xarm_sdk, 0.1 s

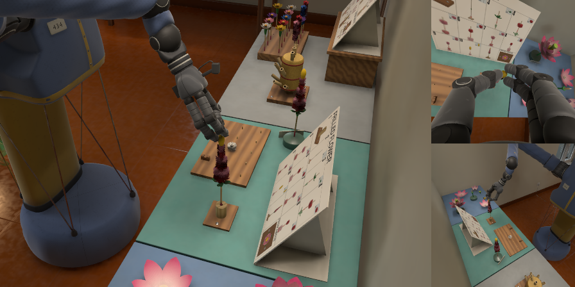R 834 -286 307, 61 -14 -78, 17 -94 30, 1, tips 0 -12 175, 15 12 177, -15 11 177. Camera 1182 -1126 981, -31 72 -62, 92 40 1
arm.set_servo_cartesian([834.4, -286.5, 307.4, 158.8, -33.2, 22.0])
arm.set_gripper_position(7)
arm.move_thumb(0.0, -12.1, 175.1)
arm.move_index(15.2, 11.9, 177.1)
arm.move_middle(-15.2, 11.3, 177.3)

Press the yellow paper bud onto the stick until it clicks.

arm.set_servo_cartesian([836.1, -286.9, 307.0, 158.8, -33.3, 22.1])
arm.set_gripper_position(0)
arm.move_thumb(0.0, -13.6, 175.9)
arm.move_index(15.2, 12.4, 177.4)
arm.move_middle(-15.2, 11.9, 177.6)
